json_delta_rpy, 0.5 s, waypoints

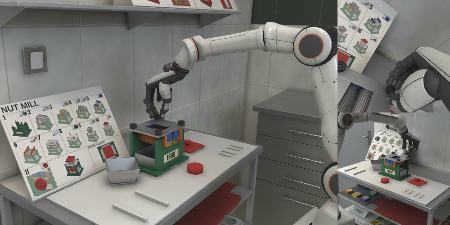R 740 65 172, 4 2 -100, 100 5 4, 12, tips 14 51 175, 34 84 177, 8 85 177, -14 57 88, -30 57 79. Base. Camera -190 907 530, 69 -67 -27, -69 -72 2

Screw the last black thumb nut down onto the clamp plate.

{"arm": {"position": {"x": 0.3, "y": 1.5, "z": -2.6}, "rotation": {"roll": -0.3, "pitch": -0.2, "yaw": -20.5}, "grip": 0.00, "thumb": {"thumb_x": 15.0, "thumb_y": 35.3, "thumb_z": -15.0}, "index": {"index_x": -3.8, "index_y": -18.3, "index_z": -6.7}, "middle": {"middle_x": -0.5, "middle_y": -14.5, "middle_z": -6.4}, "ring": {"ring_x": -0.9, "ring_y": 1.2, "ring_z": -6.9}, "little": {"little_x": 0.0, "little_y": 1.5, "little_z": -4.5}}, "base": {"forward": 0.1, "left": 0.1, "turn_left": 0.0}}
